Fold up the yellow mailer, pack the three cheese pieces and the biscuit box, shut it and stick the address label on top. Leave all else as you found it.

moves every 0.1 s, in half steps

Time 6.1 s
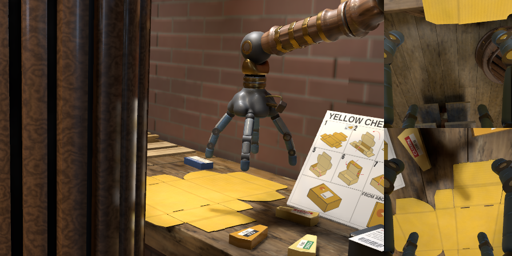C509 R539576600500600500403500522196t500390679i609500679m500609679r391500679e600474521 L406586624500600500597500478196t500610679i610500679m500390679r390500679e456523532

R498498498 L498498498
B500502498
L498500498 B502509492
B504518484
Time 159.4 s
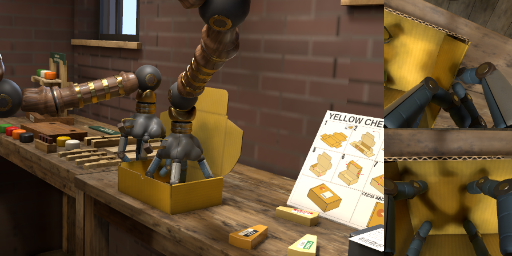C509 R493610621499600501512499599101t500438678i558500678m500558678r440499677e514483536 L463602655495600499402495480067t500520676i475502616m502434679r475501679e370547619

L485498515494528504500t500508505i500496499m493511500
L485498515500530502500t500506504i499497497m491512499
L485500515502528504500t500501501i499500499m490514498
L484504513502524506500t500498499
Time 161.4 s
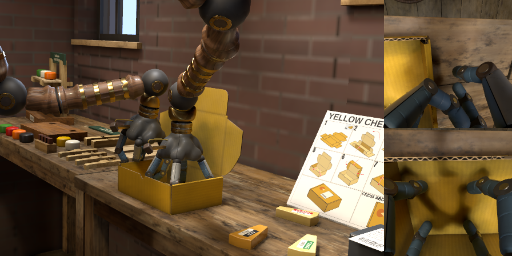C509 R493610621499600501512499599101t500438678i558500678m500558678r440500677e513483536 L459603660481597516403479511075t500525679i474500612m501431678r475501679e372545622

L488510510
L486512513506494504500
L486514513
L486516513506494504500
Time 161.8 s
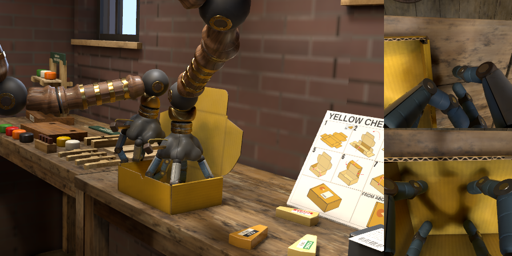C509 R493610621499600501513499599101t500438678i558500678m500559678r440500677e513483536 L458602660480597517403478510076t500525679i475499613m502430678r475501679e372545622

L486520513
L486522513i499502501
L487522515506496506500
L487522515i498504502
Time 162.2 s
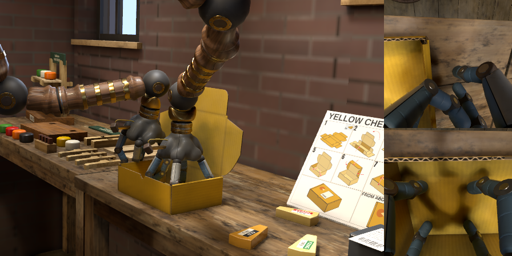C509 R493610621499600501513499599101t500439678i558500678m500559678r440500677e513483536 L458603660479596518403477509075t500525679i473500612m501430678r475501679e373545622

Li500503504
Li502502505
Li504501506m493512499
hold
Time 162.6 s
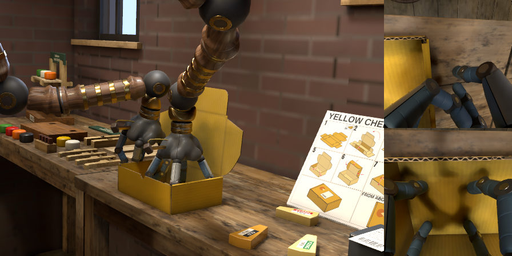C509 R493610621499600501512499599101t500439678i558500678m500559678r440500677e513483536 L458603660478596518403477509074t500525679i473501613m502431678r475501679e373545622

L486520511504496502500
hold
L486524511
L486528511
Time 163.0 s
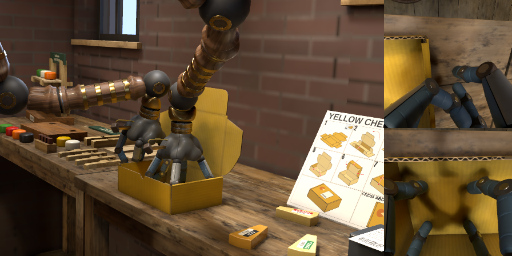C509 R493610621499600501512499599101t500439678i558500678m500559678r440500677e513483536 L458603661479596517403477509074t500525679i473501614m502431678r475501679e373545622

L486532511
L484536513i502497499m494511499
L484538513i503496500m495511500
L484540513508498504500i504496501m496511500
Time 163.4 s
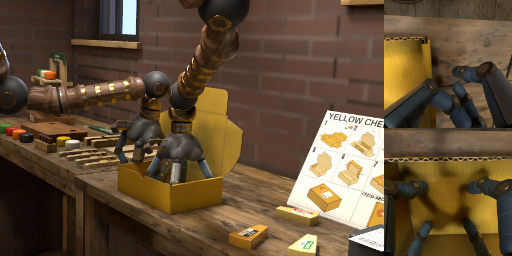C509 R493610621499600501512499599101t500439678i558501678m500559678r440500677e513483537 L458604660479596517403477509074t500525679i473500611m501431678r475501679e373545623

L487540515i505496503
L487540515i505496505m497511500
Li504496508
hold
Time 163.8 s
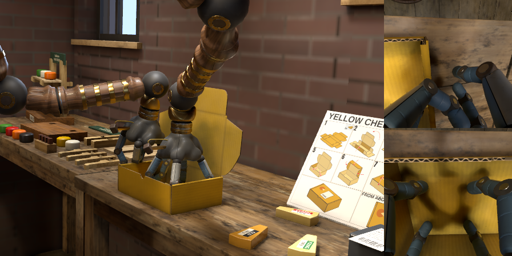C509 R492610621499600501512499599101t500439678i558501678m500559678r440500677e513483537 L458604660479596517403478510075t500525679i475499610m501430679r475501679e373545622

hold
L488530510
L490520508506496504500
L494510506502496500500
L498504502498498498500i499502503
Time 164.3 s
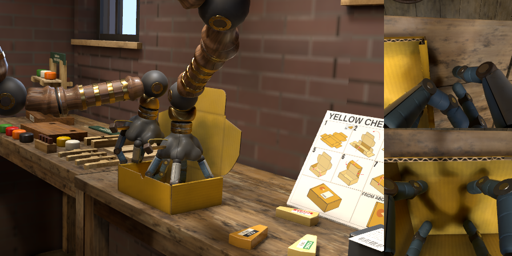C509 R493610622499600501512499599101t500438678i559500678m500558678r440499677e513483536 L458604661481597515403479510076t500525679i476498613m502429679r475501679e372546622

L502498498494500494500i497504501
L504494494488500488500i496504499m497511500
L504492492485500487500i498502498
L504494492485498487500i500499499m499506500
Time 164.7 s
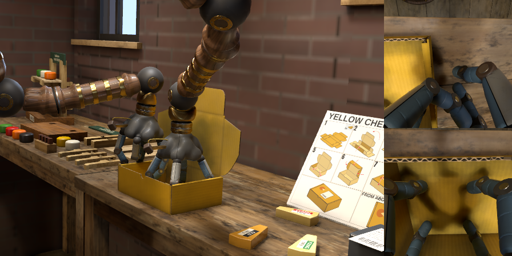C509 R493610622499600501512499599101t500438678i559499678m500558678r440499677e514483536 L459603659488599507402487512067t500525679i473502613m500438679r475501679e370546621

L504496494490498490500i501498500m499505500
L502500498m499504500
Li501499500
hold
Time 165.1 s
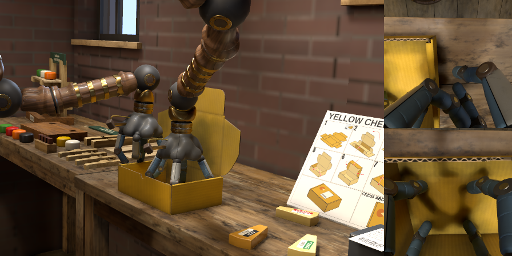C509 R493610622499600501512499599101t500438678i558499678m500558678r440499677e514483536 L459602658492600502401492512063t500525679i473500613m499443679r475501679e369547621

hold
hold
hold
L498504500
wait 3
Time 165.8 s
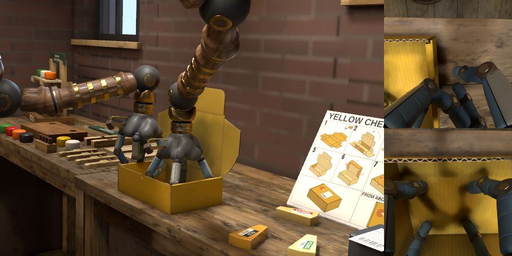C509 R493610622499600501512499599101t500438678i558500678m500558678r440499677e514483536 L459602658492600502401492512062t500525679i474500613m499443679r475501679e368547621

L502494498504500504500
L504488496510500510500
L508478494517502513500
L510466492518502513500
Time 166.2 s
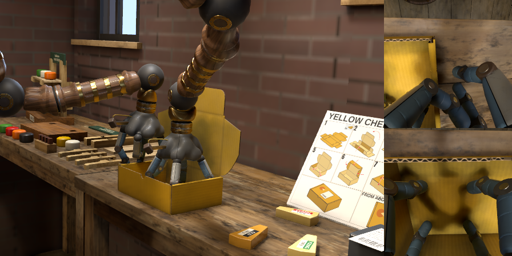C509 R493610622499600501512499599101t500438678i558500678m500558678r440499677e514483536 L459601658487599507402487511062t500525679i474500613m499443679r475501679e371546621

L510444490510500498500
L506432488499500482500
L502442490495500480500
L500462494495500486500
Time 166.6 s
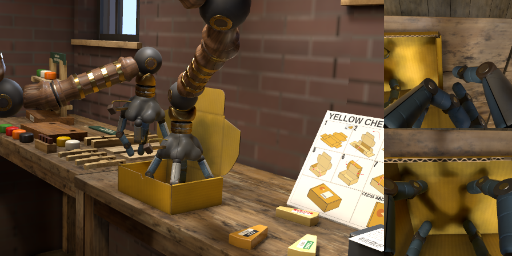C509 R493610622499600501512499599101t500438678i558500678m500558678r440499677e514483536 L461587656494599513401492511062t500525679i474500613m499443679r475501679e370546620

L502482498498500492500
L502496500
hold
L500500500
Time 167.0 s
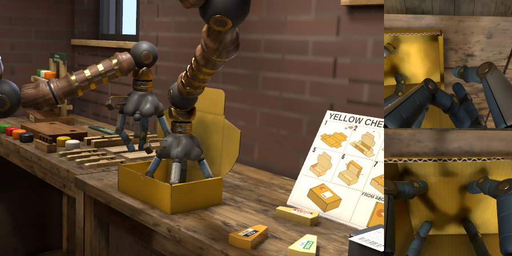C509 R493610622499600501512499599101t500438678i559500678m500558678r440499677e514483536 L462585655497599512401496511062t500525679i474500613m499443679r475501679e369547619

hold
hold
R498516496 L500496500500502494500t500511500i539500555m501521500r489499500
R496498496e507498482 L498490500499502486500t500517500i559500562m501515499r484499499
R490464498508498500500e515474483 L490480502499500478500t500521500i564500553m501507499r479499499
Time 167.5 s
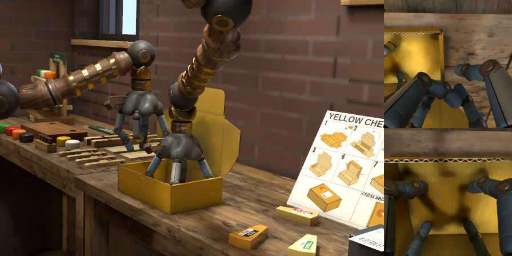C509 R492610621498600502512499599102t500438679i560500679m500560679r440499678e514482535 L462584656502599511401501512058t500533679i496500655m499456680r468500679e367548617

R480430501508498492500e521454485 L480472507499502472500t500519500i552500523m501492499r479500500
R470406495510498488500t500499500i502500500m500502500r499500500e523446485 L453474530501502476500t500518500i538500509m500484500r480500500
R466402487512500488500e523446481 L428484555503500486500t500513500i525500504r486500500
R471412467514500489500e526454455 L418492567504500494500
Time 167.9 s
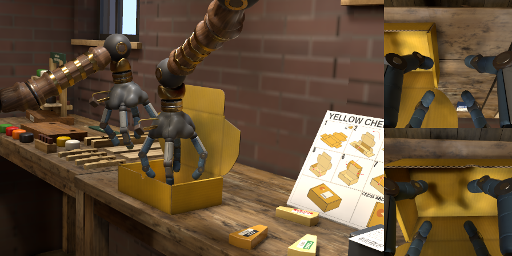C509 R488592621507599509511491599104t500438679i561500679m500561679r438500679e520471531 L454578662518598512402517513092t500556679i553500679m500445679r445500679e356551608

R480428445514500493500e528460433 L418496569506498502500
R509450422512500494500e527464413 L419498571506498504500
R533472411506500494500e523470405 L418498569506498504500r499500500
R547486406502500494500e517472407 L418496569506498504500
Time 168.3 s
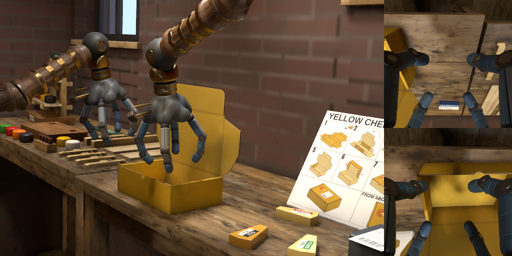C509 R489580606512598517510481598104t500438679i562500679m500562679r438500679e525463513 L436578678518597515402516513098t500559679i559500679m500442679r442500679e351552605

R549490408500500494500e511472414 L416496569506500506500
R551490408500502494500e507468414 L417496571504500506500
R551490410498502494500e503466420 L419496571504498506500
R547492416498500494500e499468428 L422496567506498506500
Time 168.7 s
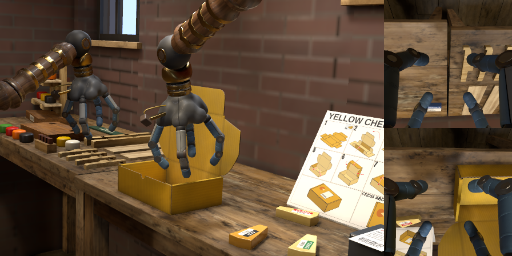C509 R501578586517597518510481598104t500438679i562500679m500562679r438500679e527455493 L418577693515597519402512513098t500559679i559500679m500442679r441500679e349552606

R541492426498500494500e498470436 L430498559
R530494443498502496500e496478454 L448498544504498504500
R521496463e497484474 L465498529
R509498482498500498500 L481500515
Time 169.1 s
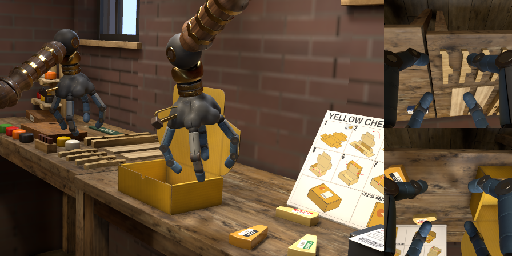C509 R508577574520597517509481598104t500438679i562500679m500562679r438500679e526450482 L406576704512597521401510513098t500559679i559500679m500442679r441500679e348552608

hold
hold
R496500500
hold
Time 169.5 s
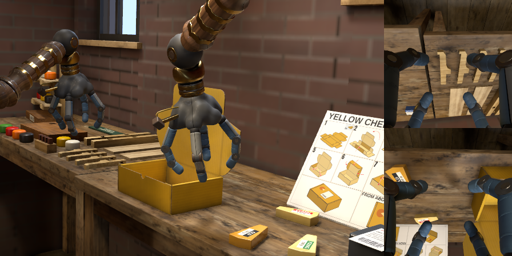C509 R509577573520597516509482598104t500438679i562500679m500562679r438500679e526450481 L406576704512597521401509513098t500559679i559500679m500442679r441500679e348552608

hold
L498498500
R498498498 L496498500
hold
hold
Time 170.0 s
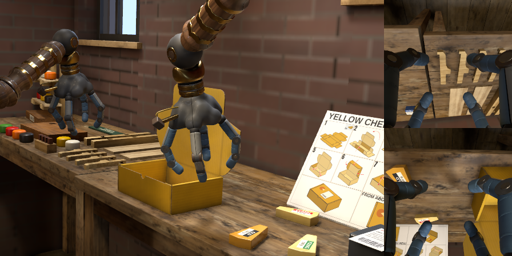C509 R509576573520597516509482598104t500438679i562500679m500562679r438500679e526450481 L405576704512597522401509513098t500559679i559500679m500442679r441500679e348552608

hold
B503500497
B511501489
L500500500 B522502478
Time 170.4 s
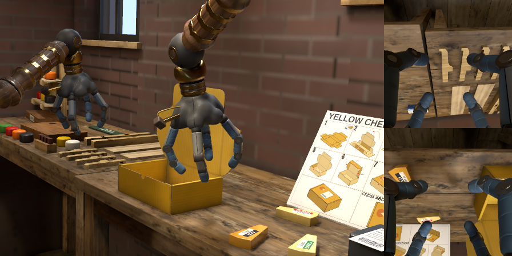C509 R511576571521596516511482598104t500438679i562500679m500562679r438500679e527450480 L411576705513597521402510515098t500559679i559500679m500442679r441500679e350552609

B532502469
B538502464
B539503464
B535503468
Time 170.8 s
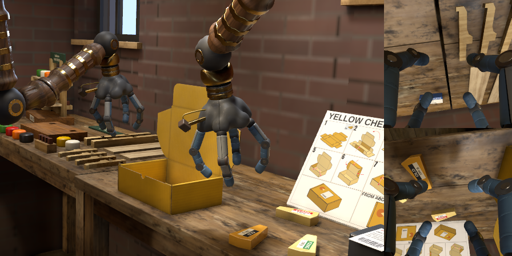C509 R526577567522597513520482596104t500438679i562500679m500562679r438500679e532450474 L438576710514597520403509524098t500559679i559500679m500442679r441500679e370552621

B526502475
B514501485
hold
hold
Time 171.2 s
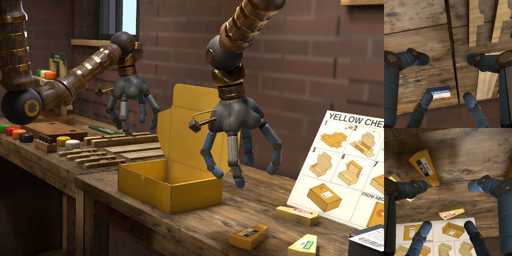C509 R532577564522597513525482595104t500438679i562500679m500562679r438500679e534450470 L452576711515597519405509529098t500559679i559500679m500442679r441500679e379552625

hold
hold
hold
hold
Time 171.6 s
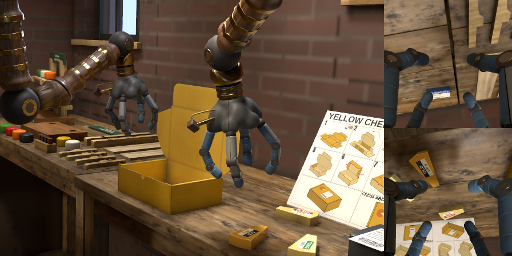C509 R532577564523597513525482595104t500438679i562500679m500562679r438500679e534450471 L452576710515597519405509529098t500559679i559500679m500442679r441500679e379552625

hold
R494496498
hold
hold
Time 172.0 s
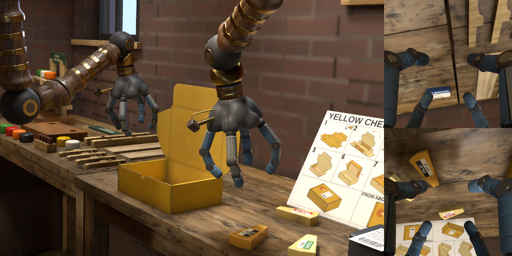C509 R532576564523597513525482595104t500438679i562500679m500562679r438500679e534450471 L451576710515597519405509529098t500559679i559500679m500442679r441500679e379552625

L512502506498500500500t500505500i505500500m500494500r495500500
L533504515496498502500t500511500i511500500m500489500r489500500
L553506524494496502500t500515500i516500500m500484500r484500500
L569506531492496502500t500515500i516500500m500484500r484500500
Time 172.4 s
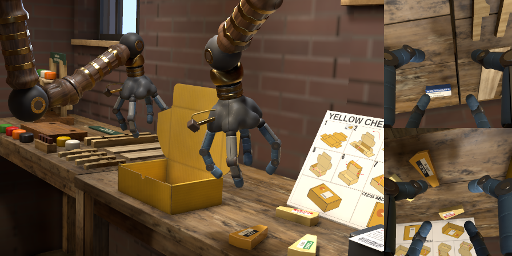C509 R532576564523597513525482595104t500438679i562500679m500562679r438500679e534450471 L460577714514598516404509527122t500571679i571500679m500430679r430500679e383550632

L583508537492496504500t500510500
L591508539492496504500
L595508539490496504500
L596508541490496504500
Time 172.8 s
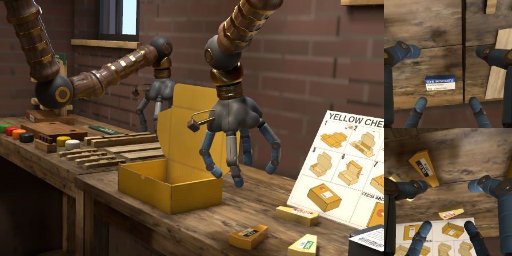C509 R532576564523597513525482595104t500438679i562500679m500562679r438500679e534450471 L481580723508599509403506523137t500578679i578500679m500422679r422500679e397543650

L596508541490496506500
L593508539492494506500
L587506537492494506500
L579506533492496504500
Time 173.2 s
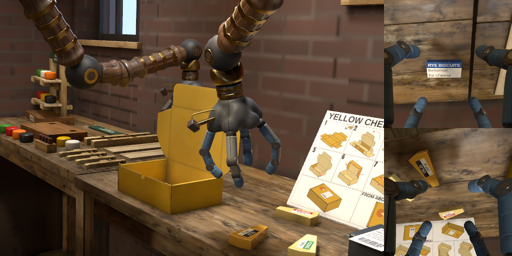C509 R532576564523597512525482595104t500438679i562500679m500562679r438500679e534450470 L501582731501600502402501519137t500578679i578500679m500422679r422500679e415529665

L559504526496498502500
L537502517498498502500
L516498505
hold
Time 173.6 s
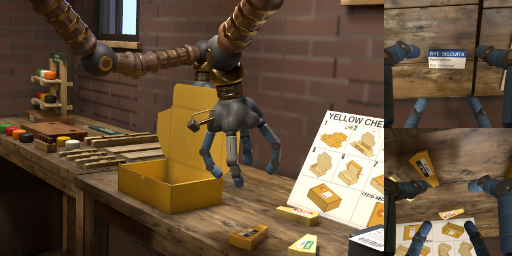C509 R532576564523597513525482595104t500438679i562500679m500562679r438500679e534450470 L508583734499600500402499517137t500578679i578500679m500422679r422500679e425520671

hold
L496500500
hold
L498500500
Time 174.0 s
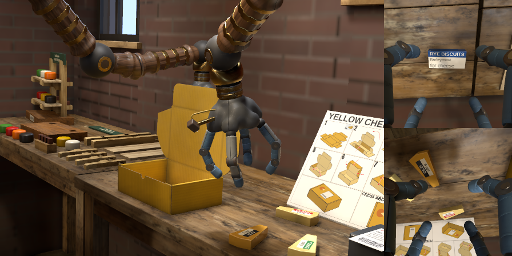C509 R532576564523597513525482595104t500438679i562500679m500562679r438500679e534450470 L508583734500600500402500518137t500578679i578500679m500422679r422500679e424520671

L498498502
L498498502
hold
hold
hold
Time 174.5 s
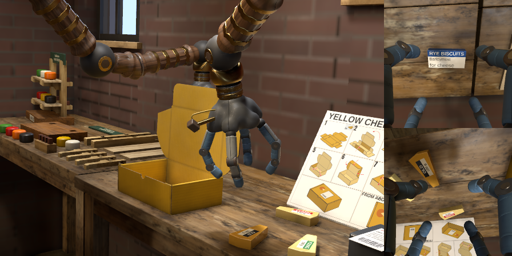C509 R532576564523597513525482595104t500438679i562500679m500562679r438500679e534450470 L508583734500600500402500518137t500578679i578500679m500422679r422500679e424520671

L498516498t500495500i495500500m500505500r505500500
L498538498
L498564498500502500500i495500500r505500500
L498582498t500496500i495500500m500505500r505500500
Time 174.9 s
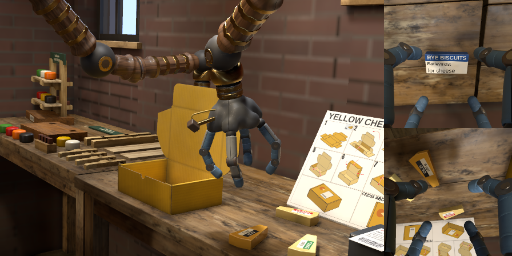C509 R532576564523597513525482595104t500438679i562500679m500562679r438500679e534450470 L508593734499600500402499518128t500574679i574500679m500426679r426500679e425520671

L498584496500502498500t500496500i495500500m500505500r505500500
L498574496t500496500i495500500m500505500r505500500
L496556498t500495500i495500500m500505500r505500500
L496540500t500495500i495500500m500505500r505500500
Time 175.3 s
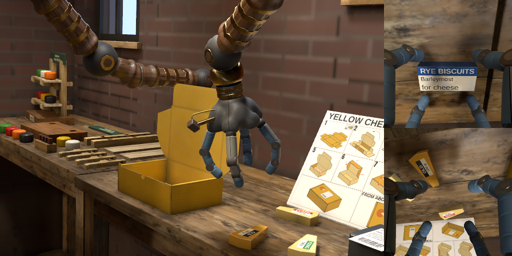C509 R532576564523597513525482595104t500438679i562500679m500562679r438500679e534450470 L508609734500600500402500519117t500568679i568500679m500432679r432500679e427519671

L498518500t500495500i495500500m500505500r505500500
L498504498t500495500i495500500m500505500r505500500
Lt500495500i495500500m500505500r505500500
Lt500495500i495500500m500505500r505500500
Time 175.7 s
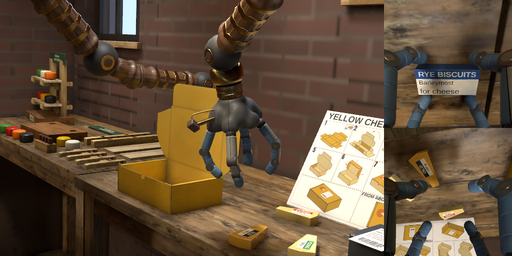C509 R532576564523597513525482595104t500438679i562500679m500562679r438500679e534450470 L508611734500600500402500519105t500562679i563500679m500437679r438500679e427519670

Lt500495500i495500500m500505500r505500500
Lt500495500i495500500m500505500r505500500
Lt500495500i495500500m500505500r505500500
Lt500495500i495500500m500505500r505500500
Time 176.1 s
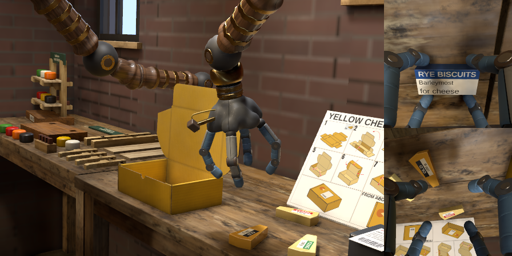C509 R532576564523597513525482595104t500438679i562500679m500562679r438500679e534450470 L508611734500600500402500519094t500556679i557500679m500443679r443500679e427519670

Lt500495500i495500500m500505500r505500500
Lt500495500i495500500m500505500r505500500
Lt500495500i495500500m500505500r505500500
Lt500495500i495500500m500505500r505500500
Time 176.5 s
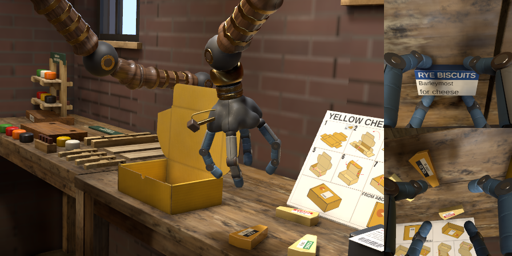C509 R532576564523597513525482595104t500438679i562500679m500562679r438500679e534450470 L508610734500600500402500519083t500551679i552500679m500448679r448500679e427519670

Lt500498500i495500500m500505500r500501500
Li499500500m500501500r501501500
Lt500496498i495500498m501505498r506501498
Lt500492497i491499497m501509497r512500497
Lt500491497i489499496m501512496r514500496
Li490499497r512501497
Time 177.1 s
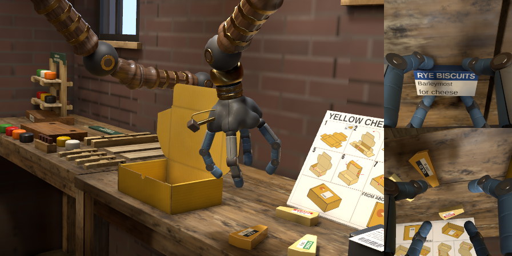C509 R532576564523597513525482595104t500438679i562500679m500562679r438500679e534450470 L508611734500600500402500519076t500547678i549501678m499452678r451498678e427519670

Lr511503497
Li491498498
Lm502509498r510504497
Li491497498
L496496498
L496494498
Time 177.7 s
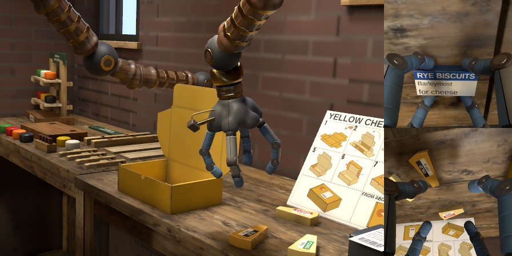C509 R532576564523597513525482595104t500438679i562500679m500562679r438500679e534450470 L508610734500600500402500519075t500547678i548501678m499453678r452498678e427519670

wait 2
Li491496498m503509498r510505497
hold
L498488498
L498474498
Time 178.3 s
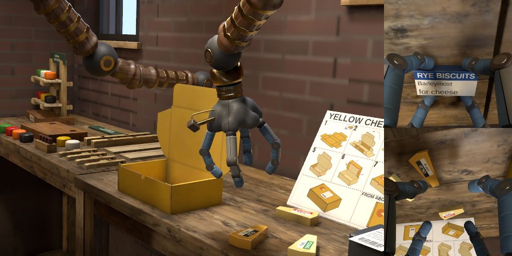C509 R532576564523597513525482595104t500438679i562500679m500562679r438500679e534450470 L508609734500600500402500519075t500547678i548501678m499453678r452499678e426520670

L498452500
L496426498
L490408496500498500500r510506497
L480402491500494498500
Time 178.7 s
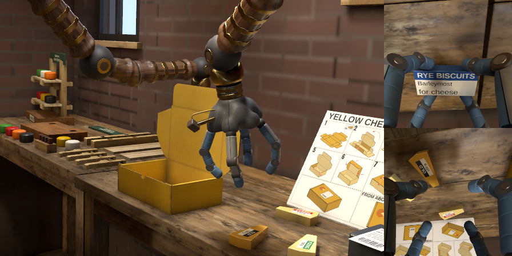C509 R532576564523597513525482595104t500438679i562500679m500562679r438500679e534450470 L508595733501600501402501518075t500547678i548501678m499453678r452499678e423522669

L459416481502486496500
L435442472504476494500
L417464465506470492500
L408478459506468490500i491496497m505508497r510506497
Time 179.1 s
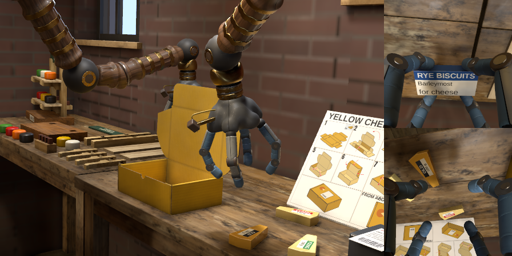C509 R532576564523597513525482595104t500438679i562500679m500562679r438500679e534450470 L496581728506600505400506503075t500547678i548501678m498453678r452499678e411534661

L404486459506466490500
L404490457506466490500
L404490457504466490500
L404492455504466490500
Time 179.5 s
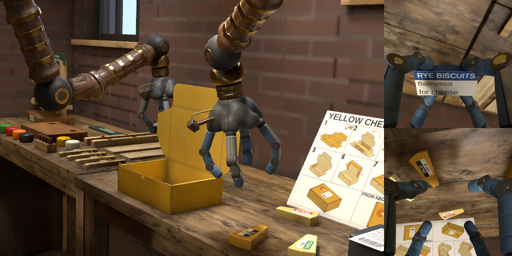C509 R532576564523597513525482595104t500438679i562500679m500562679r438500679e534450470 L475578719513598512404516478075t500547678i548501678m499453678r452499678e395546644

L406492451504464490500
L412494441502464492500
L423496433500464492500i491495498m505508498r510507497
L441500420496464492500
